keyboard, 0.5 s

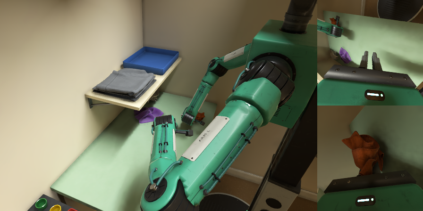R 274 919 1218, 33 50 80, -19 87 -46, 13. L 72 684 703, 19 87 46, -32 50 -80, 13. Base. Camera 953, 1 56 83, 100 -2 0

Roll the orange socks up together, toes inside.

R> w1 x3
